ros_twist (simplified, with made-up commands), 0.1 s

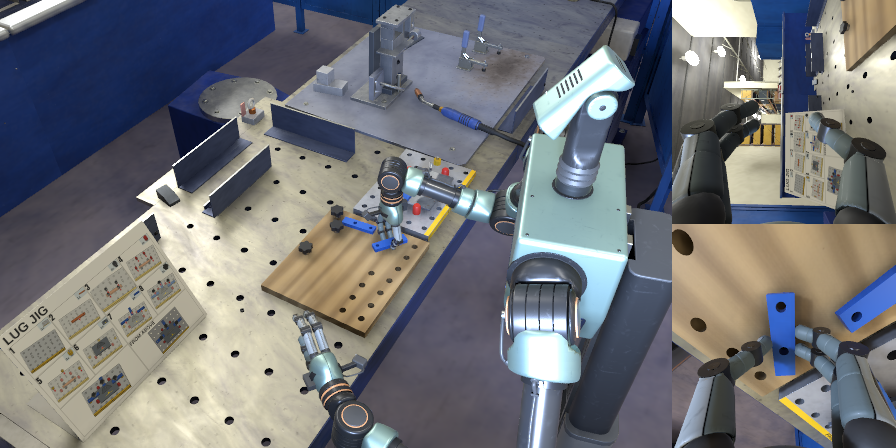R 445 -337 27, 0 0 -100, 64 -77 0, 23, tips 0 -21 145, 12 19 146, -12 19 147. L 500 200 256, 65 -76 2, 5 2 -100, 55, tips 0 37 145, 12 -35 146, -12 -35 146. Base. Camera 168 953 1283, 24 -70 -67, -96 -29 -3

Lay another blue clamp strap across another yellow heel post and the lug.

right_twist: {linear: {x: 0.000, y: 0.000, z: 0.000}, angular: {x: 0.00, y: 0.00, z: 0.00}}
right_gripper: {position: 0.005}
right_thumb: {thumb_x: 0.000, thumb_y: 0.065, thumb_z: -0.041}
right_index: {index_x: 0.000, index_y: -0.050, index_z: -0.022}
right_middle: {middle_x: 0.000, middle_y: -0.051, middle_z: -0.032}
left_twist: {linear: {x: 0.000, y: 0.000, z: 0.000}, angular: {x: 0.00, y: 0.00, z: 0.00}}
left_gripper: {position: 0.056}
left_thumb: {thumb_x: 0.000, thumb_y: 0.000, thumb_z: 0.000}
left_index: {index_x: 0.000, index_y: 0.000, index_z: 0.000}
left_middle: {middle_x: 0.000, middle_y: 0.000, middle_z: 0.000}
cmd_vel: {linear: {x: 0.000, y: 0.000}, angular: {z: 0.00}}
